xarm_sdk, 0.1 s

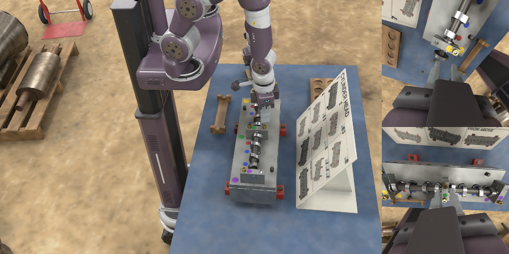R 323 -243 228, 1 0 -100, 25 -97 0, 22. L 282 -10 210, 0 0 -100, -96 -26 0, 27. Base. Camera 386 -1273 1196, -22 69 -69, 98 19 -12
right.set_servo_cartesian([322.8, -243.0, 227.5, 180.0, -0.6, 14.3])
right.set_gripper_position(201)
left.set_servo_cartesian([282.2, -9.8, 210.1, 180.0, -0.3, -74.8])
left.set_gripper_position(246)
base.move(0.0, 0.0, 0.0)

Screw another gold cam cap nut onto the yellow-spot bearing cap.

right.set_servo_cartesian([323.3, -243.0, 230.4, 180.0, -0.3, 14.3])
left.set_servo_cartesian([295.4, 33.0, 188.5, 180.0, -0.2, -59.7])
